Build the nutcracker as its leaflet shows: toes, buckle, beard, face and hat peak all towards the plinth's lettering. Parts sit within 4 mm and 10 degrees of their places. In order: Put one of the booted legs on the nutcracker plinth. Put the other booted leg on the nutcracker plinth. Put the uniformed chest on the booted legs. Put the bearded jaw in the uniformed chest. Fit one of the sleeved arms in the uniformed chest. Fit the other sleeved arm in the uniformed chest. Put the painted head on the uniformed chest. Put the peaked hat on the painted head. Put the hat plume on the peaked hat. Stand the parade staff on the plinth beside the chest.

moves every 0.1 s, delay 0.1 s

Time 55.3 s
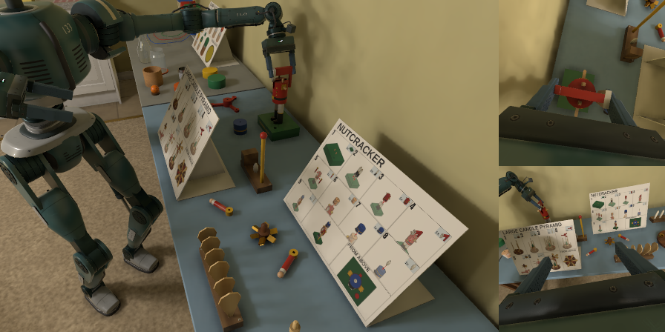C538 R404580407585541534540494409110e331627374 L528619539517587453406499465079e445579571

L499511500e497500503
L500506500500500499500
hold
L500501500
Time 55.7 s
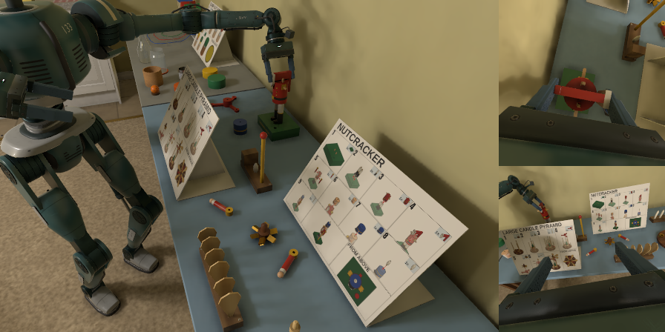C538 R404580407585541534540494409110e331627374 L528623539518587453406500465079e444580573

hold
hold
L500501500
L500503501
L500505501
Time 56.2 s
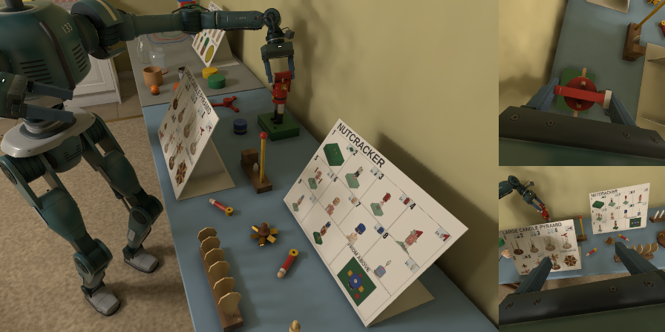C538 R404580407585541534540494409110e331627374 L528623539518587453406500465079e444580573

L500506501
L500506500
L500506500
L500506500
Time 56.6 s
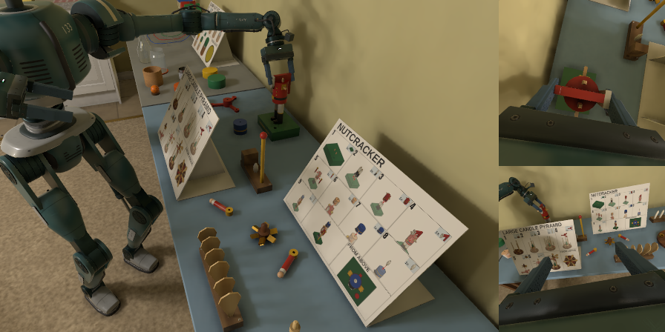C538 R404580407585541534540494409110e331627374 L528625539518586453406500465079e444581573

L500506500
L500506500
L500506500
L500506500
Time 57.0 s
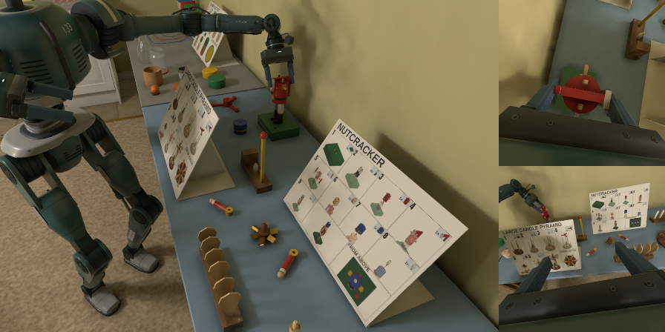C538 R404580407585541534540494409110e331627374 L528628539518587453406500465079e444582573

L499505500
L499505500
L500505500
L500506500
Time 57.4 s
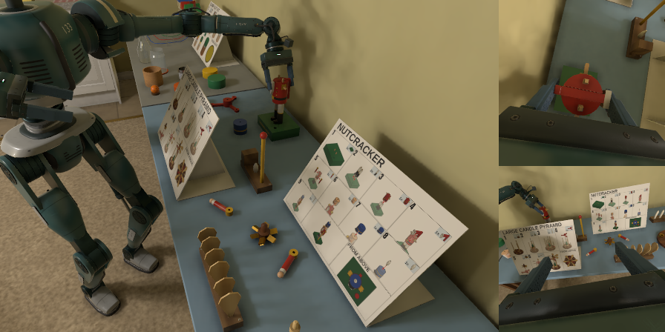C538 R404580407585541534540494409110e331627374 L528630539518587453406500465079e444583573

L500504500
hold
hold
L500501500500500500500
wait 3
L500500500
hold
hold
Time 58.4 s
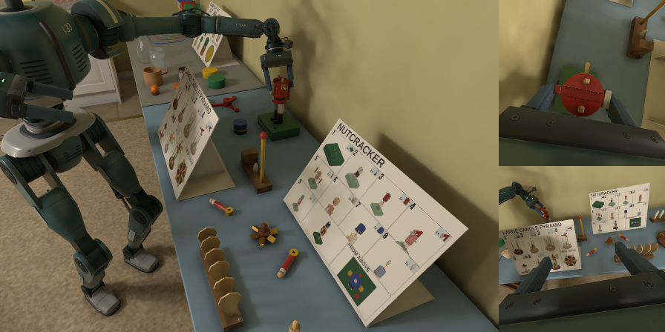C538 R404580407585541534540494409110e331627374 L528631539518586453406500465079e444583573

hold
L500500500500500500513
hold
hold
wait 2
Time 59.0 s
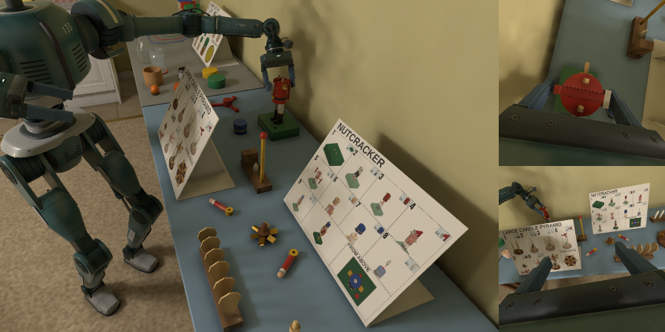C538 R404580407585541534540494409110e331627374 L528631539518586453406500465092e444583573

hold
R507501496500503501460 L500497503
R515501491499507501460 L499493505
R526502485499511502460 L497484505
R534503480499515504460 L494475502501500501500
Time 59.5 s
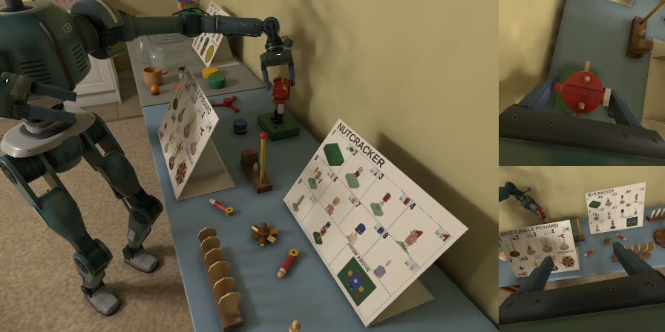C538 R407580405586542530536494407100e332626374 L528630540518586453406500465092e444582573

R539503477499518504460e524487496 L492467491
R540503475499519504460e528488499 L491464478500500500500
R540503475499519504500 L490463469
R540503475500519504500 L489461465
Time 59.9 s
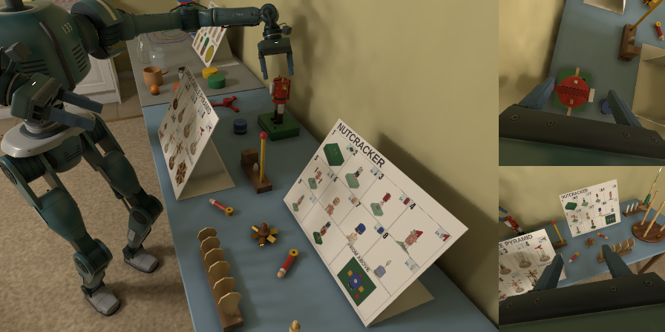C538 R422581396588547509513494401064e341620372 L525617536517587453406500465092e442579576

R540503475500519504500 L489461463
R539503476500519504500 L489462463
R535503479500517504500e523481501 L490467468
R528502483501514503500e517481498 L492473475
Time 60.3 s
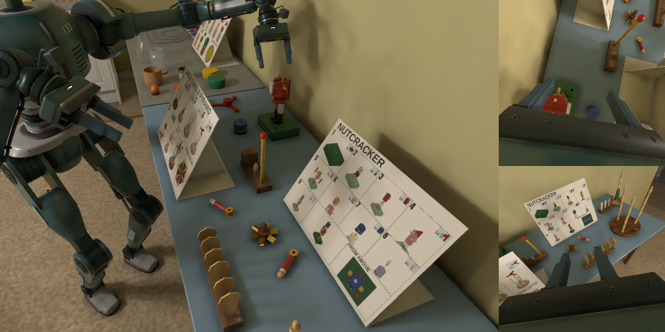C538 R439583386584553485487494401042e353614373 L520601521518587453406500465092e444575574

R516501490501509501500 L496484485
R506501496500503500500 L499494494
hold
hold
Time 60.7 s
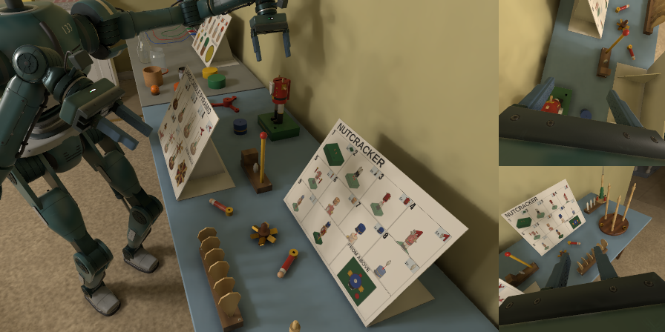C538 R447584381580555475474494404042e358609372 L518594514517587453406500465092e446573571

R499500500
B502499505
B504498515
B507496527
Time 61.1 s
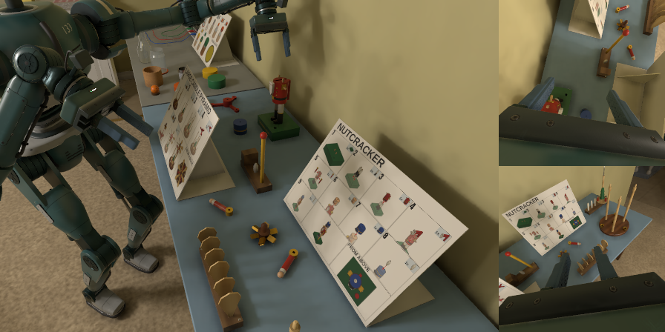C538 R448583381580555476475494403042e358609372 L518593516518587453407500464092e446573571

B511495537
B514494546
B516493556
B518492563
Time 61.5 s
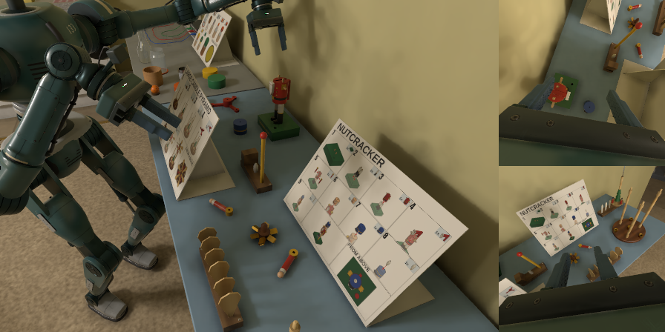C538 R463584390582555485486494401042e373609371 L516594532523587456411500454092e439573577

B520491569
B522491575
B523491579
B524490581
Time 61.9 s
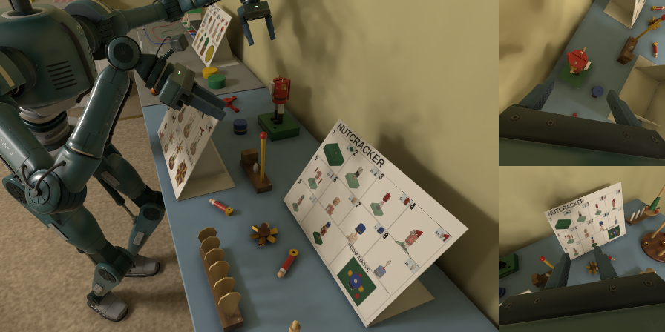C538 R486584411583555503507494400042e401609372 L509593560532587462423500436092e424573588

B523490581
B523490580
B522491578
B522491574
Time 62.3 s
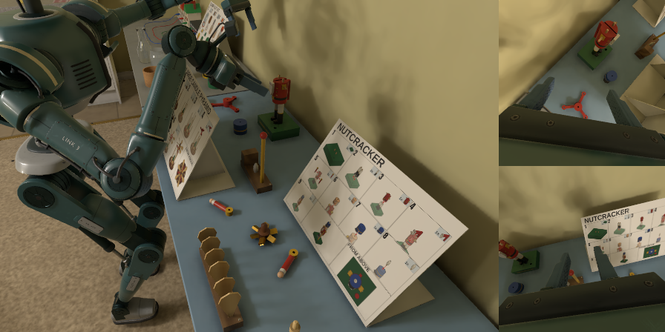C538 R507583439580555522531494405042e433609382 L493593590540587470440500420092e405573597

B520492568
B518492563
B515493554
L499500500 B513494545
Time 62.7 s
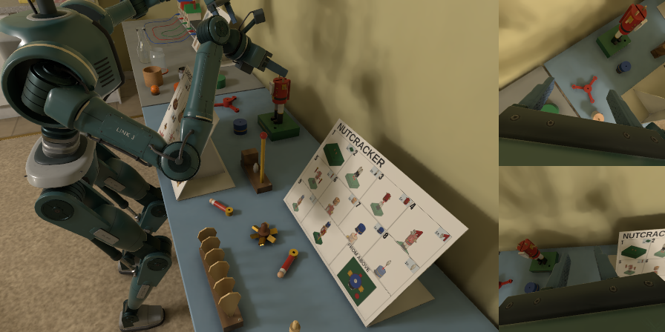C538 R518584466574555538549494413042e458609396 L475594611545587479457500410092e386573601

B510495536
B507497525
B504498514
hold
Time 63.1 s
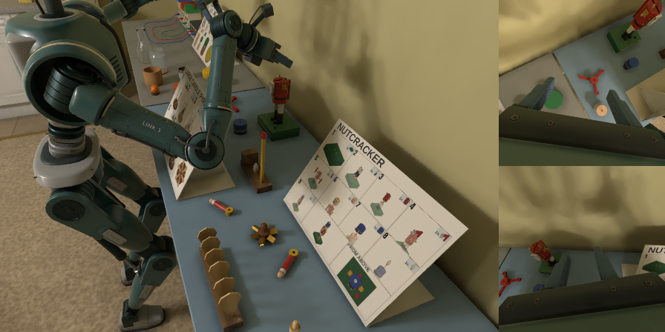C538 R522584480571555545557494418042e471609405 L465594620547587483466500406092e376573601

R500500500
hold
hold
hold
R503500496500503500500
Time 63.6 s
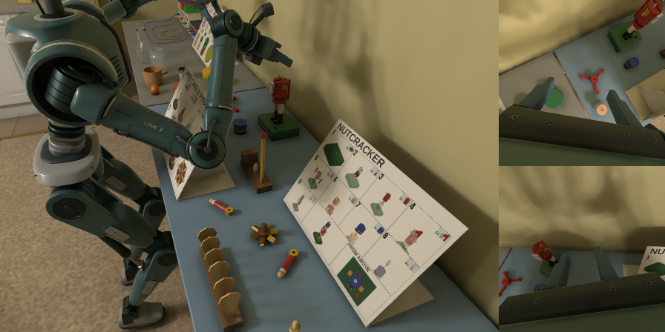C538 R522583480570555545557494418042e471609406 L465594620547587483466500406092e375573601

R507500490500507501500e502494492
R514501480500514501500e505484484
R521501470500520502500e506478479
R526501462500525502500e506473479
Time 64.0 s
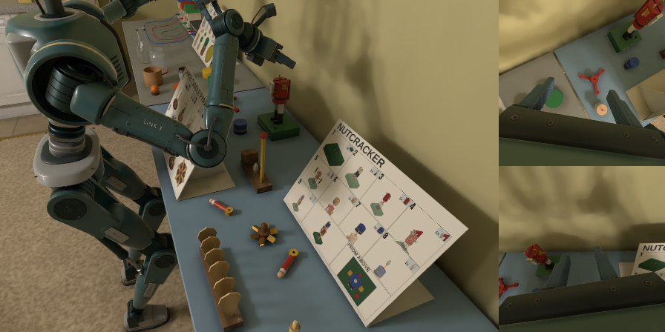C538 R525584476574556537548494413042e472606403 L465594620547587483466500406092e375573601

R529501457501529503500e506470481
R531501453501532503500e506468484
R531502451501533503500e505468487
R530502451502534502500e505466493
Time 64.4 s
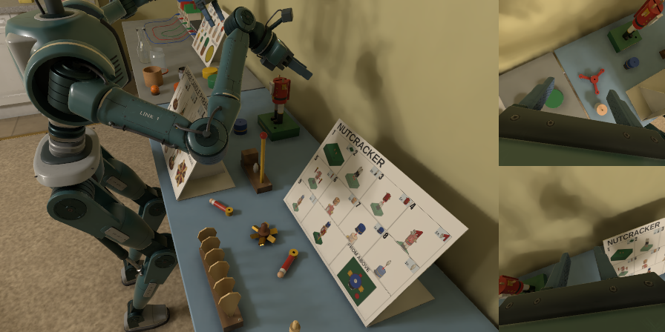C538 R537584458581559506510496401042e475594395 L465594620547587483466500406092e375573601

R529502453502533502500e504468497
R526504453502533502500e504472502
R520511454503533503500e503474503
R506529458504532504500e501481499
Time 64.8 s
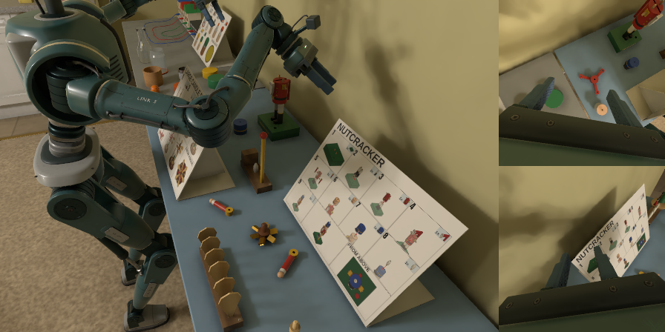C538 R549586438572562469461499408042e477581393 L465594620547587483466500406092e375573601

R492544462504530505500e499491495
R483555465505529505500e498496491
R481556468506528505500e498497492
R480557468507528504500e498501492
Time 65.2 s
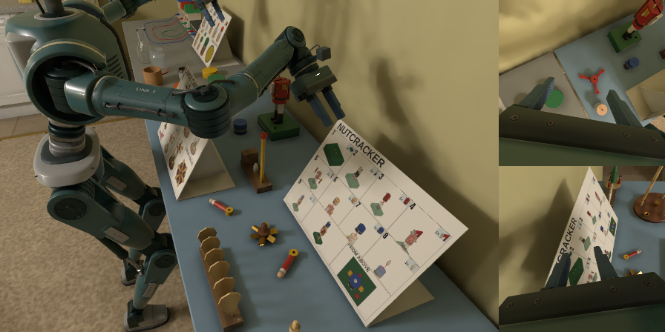C538 R548602421548569445425500434042e476576392 L465593620547587483466500406092e375573601

R480556470508528503500e499511495
R480556470508528503500
R480557471508528503500
R481556471508528502500
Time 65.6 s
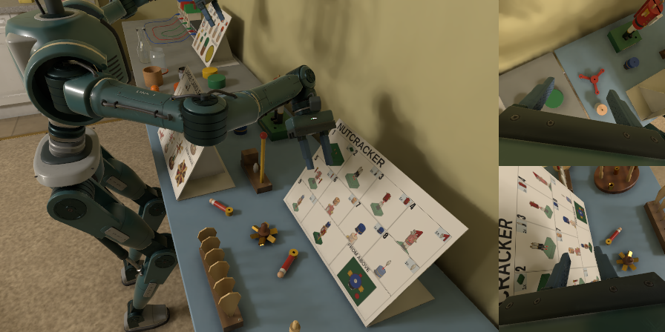C538 R539627408520577439405500470042e475580388 L465593620547587483466500406092e375573601

R482555472508528501500
R483551474507526500500
R484547477506523499500
R488538481505518498500
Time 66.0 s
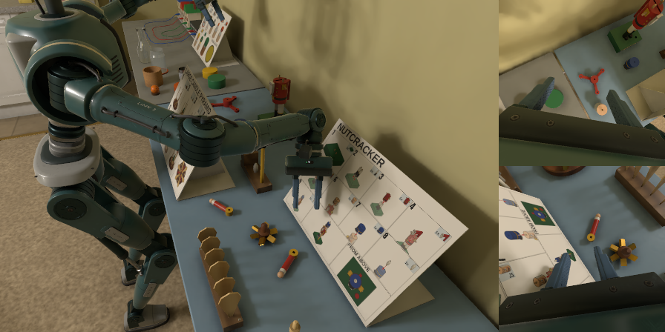C538 R532650396494583445401500510042e473590386 L465594620547587483466500406092e375573601

R492527487504513499500
R495514493502507499500
hold
R500500500500500500500
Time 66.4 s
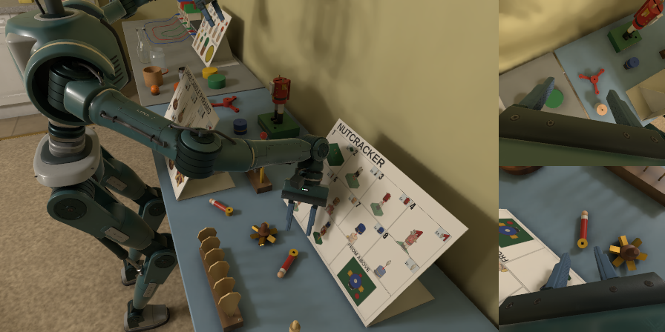C538 R528662390485586452405500530042e470595384 L465594620547587483466500406092e375573601

hold
hold
R499508496
R497517492
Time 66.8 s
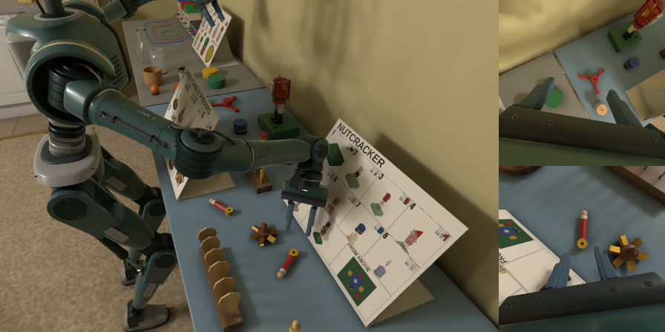C538 R528662390485586452405500531042e470595384 L465594620547587483466500406092e375573601

R496524487
R496525486
R496522488
R497517491
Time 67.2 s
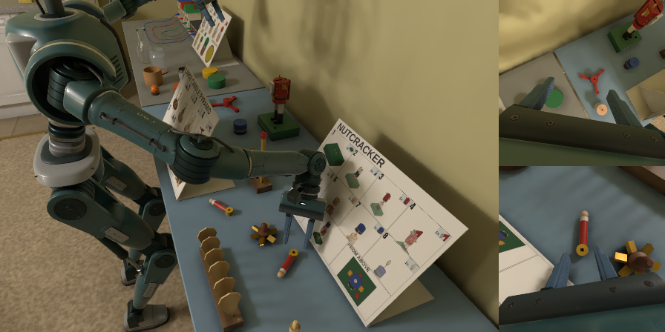C538 R526671386485586452405500531042e469598384 L465594620547587483466500406092e375573601

R499509495
hold
hold
R500500500500499500468
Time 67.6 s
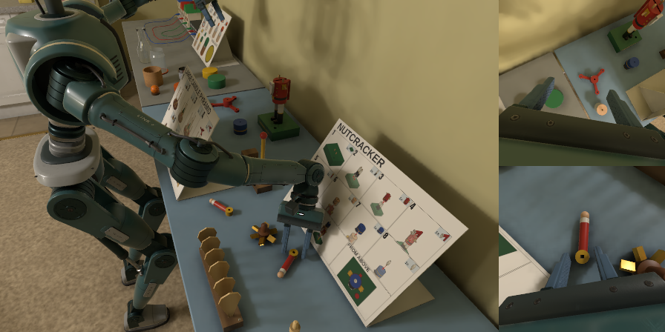C538 R525676383485586452405500531042e468600384 L465594620547587483466500406092e375573601

hold
hold
hold
hold
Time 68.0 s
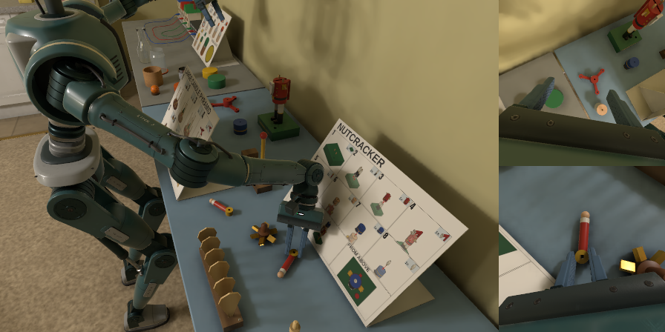C538 R525676383485586452405500530022e468600383 L465594620547587483466500406092e375573601

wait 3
R500495501501500500500
R501489502502500499500
R502481505506500497500
R503476510510500495500
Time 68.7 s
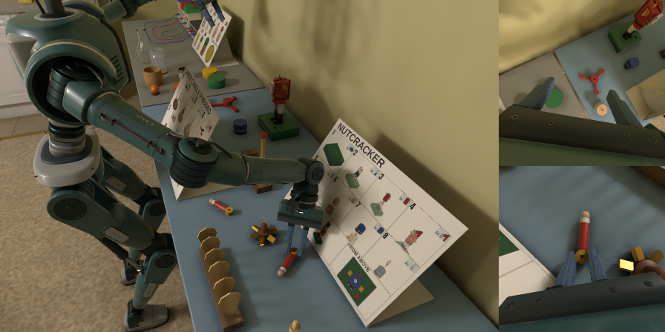C538 R526673383486587453405500530022e468599382 L465594620547587483466500406092e375573601

R504468515514500492500
R506462520519500490500
R507456523523500488500
R509451526526500486500
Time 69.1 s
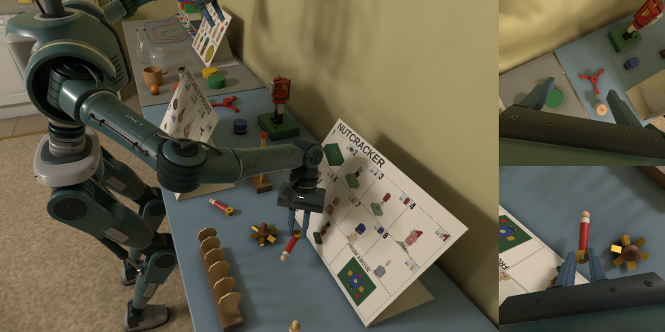C538 R527661389496596471405505530022e464593371 L465594620547587483466500406092e375573601

R509448528527499485500
R509446528527499485500
R508451525525499486500
R508456522522500487500
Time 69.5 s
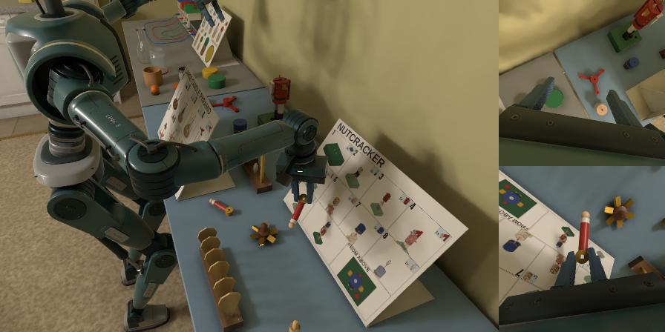C538 R531639401517598508407514533022e455586360 L465594620547587483466500406092e375573601

R506465517517500490500
R504475512512500493500
R502487507507499496500
hold
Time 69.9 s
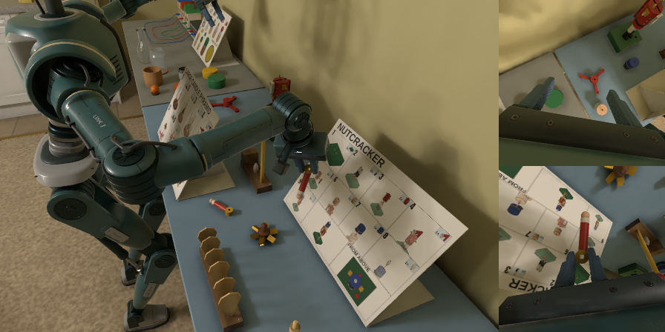C538 R533623408532589532409519537022e450583355 L465594620547587483466500406092e375573601

hold
hold
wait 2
B498499505
B495496515
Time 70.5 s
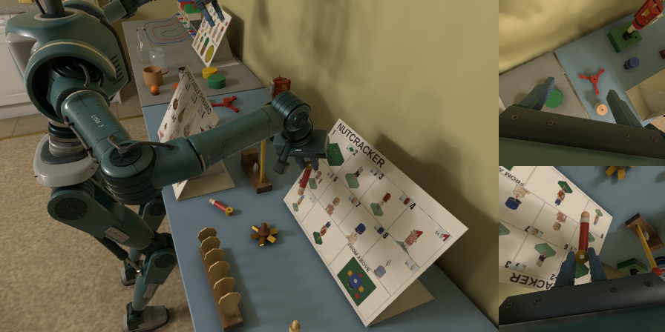C538 R533622409533588535409519537022e449583354 L465594620547587483466500406092e375573601

B491493526
B488490537
B485488546
B483485556
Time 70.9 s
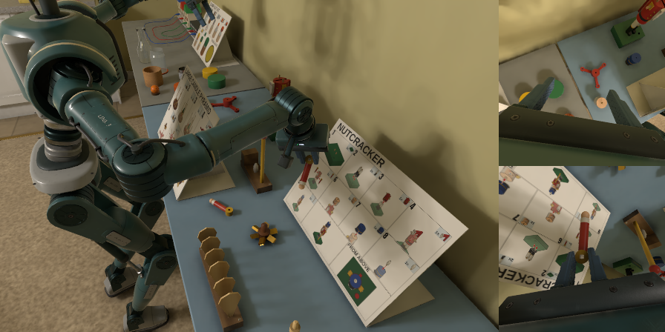C538 R535622416530588537407519530022e454583356 L452594623548587486473500404092e364573597

B480483563
B478480570
B476479575
B476478578
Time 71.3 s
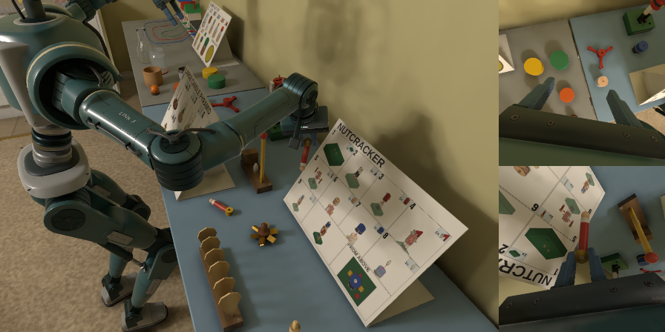C538 R536622437523588542403519513022e468583364 L417594625550587495491500400092e335573584

B475478581
B475477581
B475477581
B476478578
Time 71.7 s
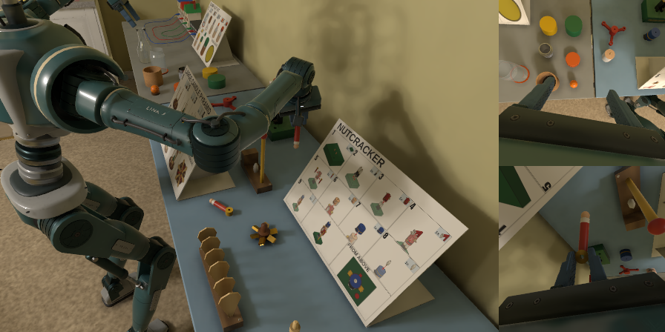C538 R532622464512588546402519490022e483583376 L372594618549587507515500401092e302573560

R501500500 B477480574
B479481570
B481483562
B483485555
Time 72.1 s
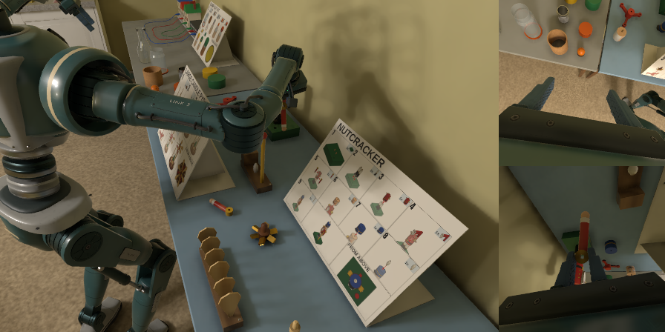C538 R522622487502588548407519468022e494583391 L332594603547587518536500407092e277573530

B485488546
B488491536
B492493526
B495496515
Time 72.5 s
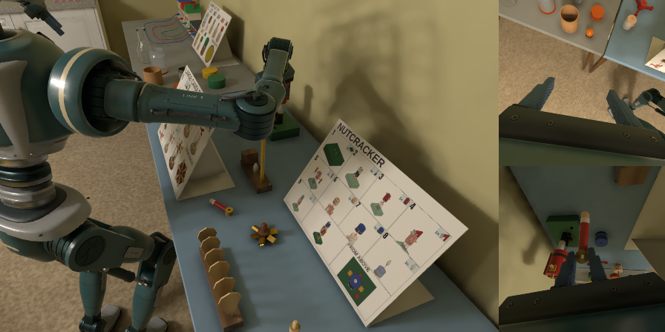C538 R514622501495588547412519456022e499583402 L310593588544587524549500413092e265573509

hold
hold
hold
hold
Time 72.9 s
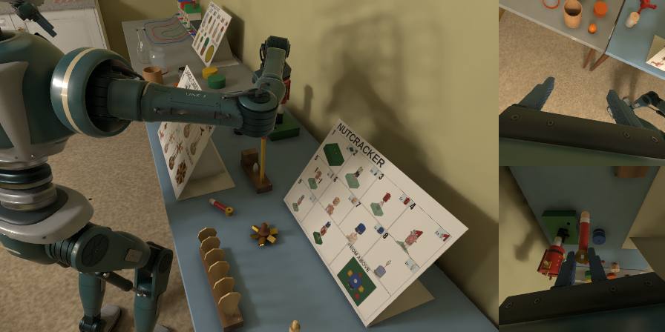C538 R512622503494588547414519453022e500583404 L306594585543587525551500414092e263573505

hold
R504501504503500501500
R509503509506500502500
R516505517511500504500
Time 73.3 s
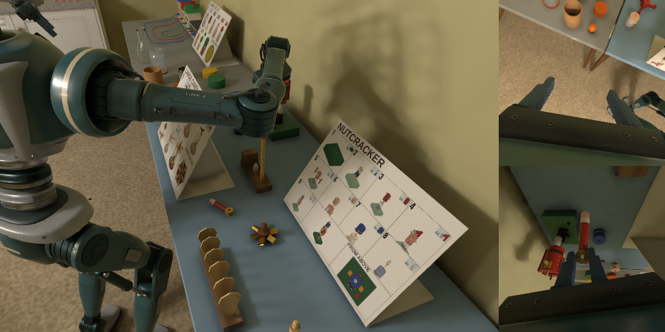C538 R513622504494587549414520454022e500583404 L306594586543587525551500414092e263573505

R520506523516500505500
R524506525518500506500
R526506526519500506500
R526506526519500505500
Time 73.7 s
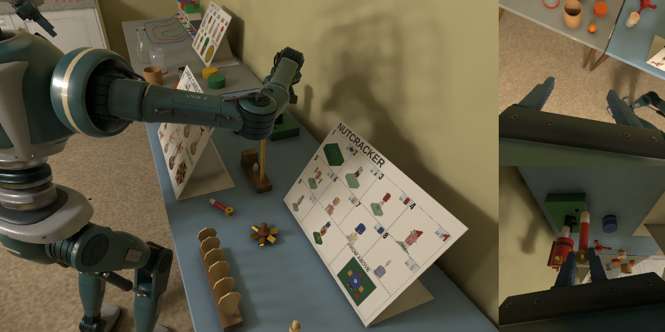C538 R521625512488575565412522458022e500587406 L306594586543587525551500414092e263573505

R525506525518501505500
R523505522516501505500
R519505518514501504500
R511503511508500502500
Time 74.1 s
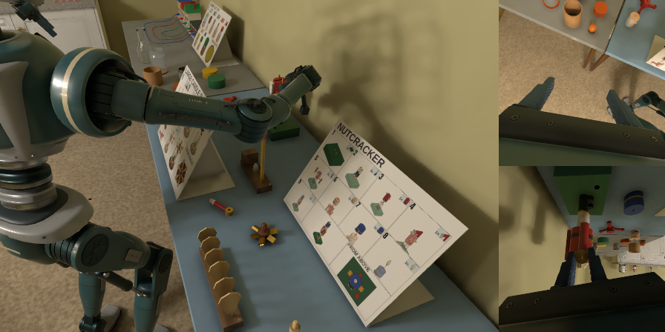C538 R531627522483555582410525464022e497595416 L306594585543587525551500414092e263573505

hold
hold
hold
R496500501500500499500
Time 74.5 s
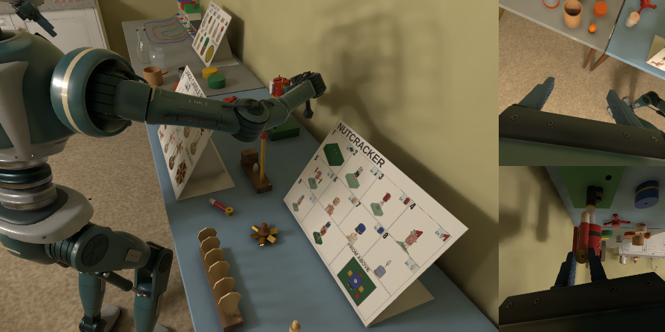C538 R534628525482549585410526466022e496597420 L306594585543587525551500414092e263573505

R492500503
R493500503
R497500503
hold
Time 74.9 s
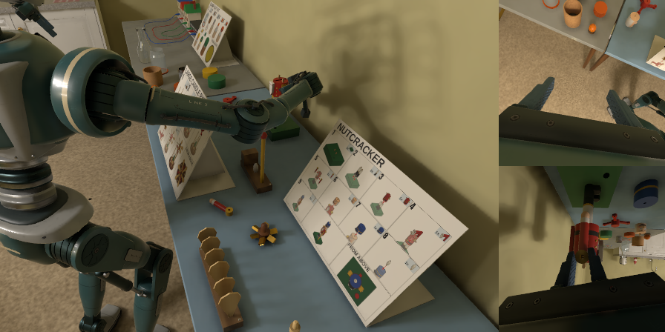C538 R532628526482549586410527466022e496597419 L306594585543587525551500414092e263573505

hold
R500500500
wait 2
R499500502500500499500
R499500503
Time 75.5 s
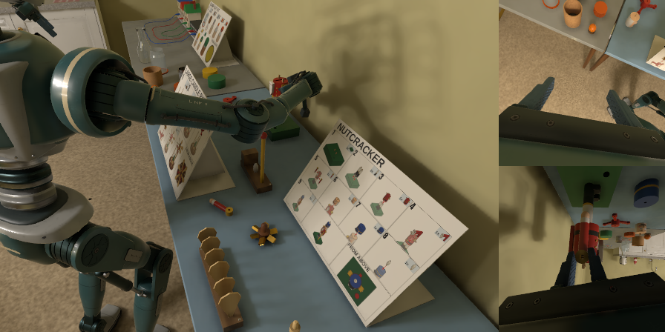C538 R532628527482549585410527466022e496597420 L306594586543587525551500414092e263573505

R498500504
R499501504
R498501504
R499500504
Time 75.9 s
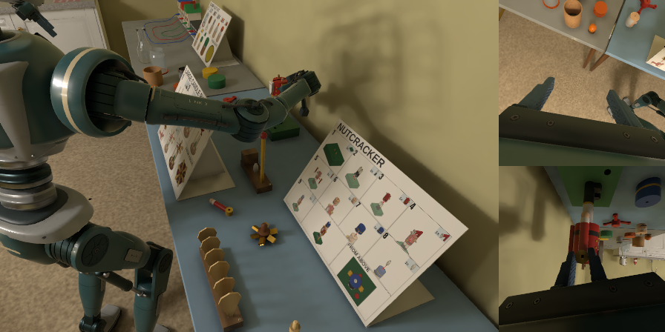C538 R531628528483549585410528466022e496597421 L306594585543587525551500414092e263573505

R499499504
R499499503
R499500502
hold
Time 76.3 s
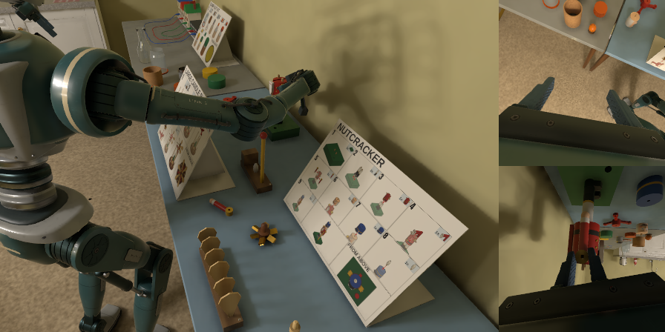C538 R531628530483549585410528466022e496598422 L306594586543587525551500414092e263573505

hold
hold
R499499502
R498500504
R498500506
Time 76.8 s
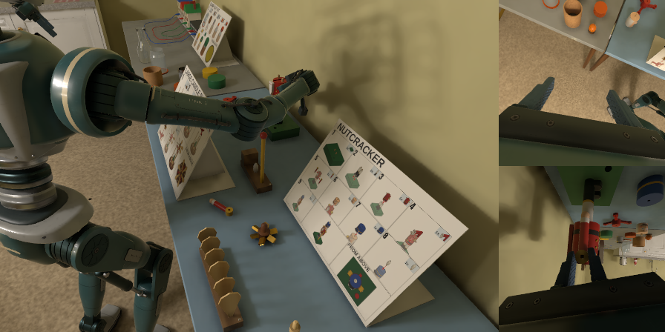C538 R531628530483549585410528466022e495598422 L306594585543587525551500414092e263573505

R498501505
hold
R500500501
hold
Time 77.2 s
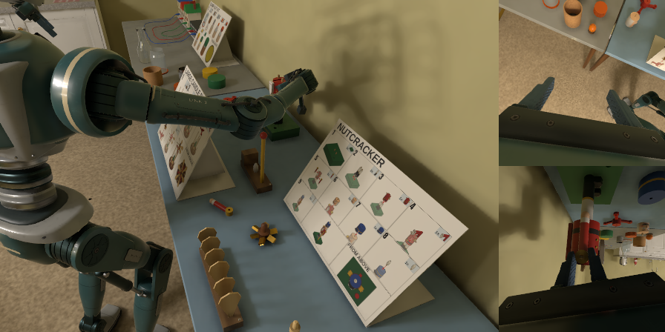C538 R530628532483549585410528466022e495598424 L306594586543587525551500414092e263573505

hold
R500500500500500500511
hold
hold
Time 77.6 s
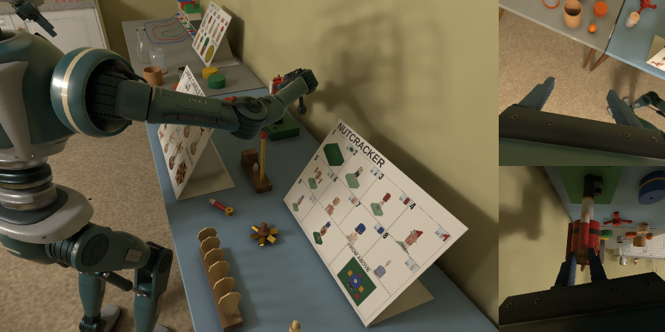C538 R530628532483549585410528466025e495598424 L306594585543587525551500414092e263573505

hold
hold
hold
R500500499 L501500499500500500515
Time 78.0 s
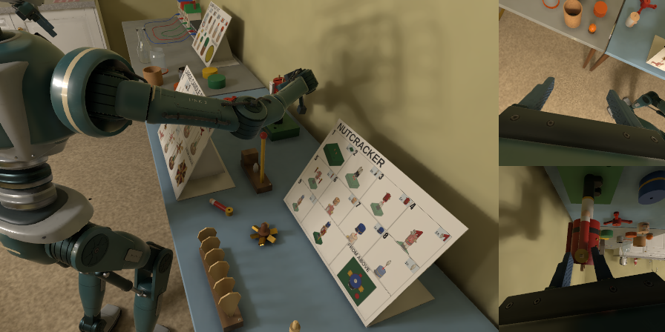C538 R530628532483549585410528466033e495598424 L306594586543587525551500414092e263573505

R500498496 L505501495
R501495492 L510502489500499500500
R500492487499499500500 L517504481500498501500
R497490483498496500500 L524505474500497501500
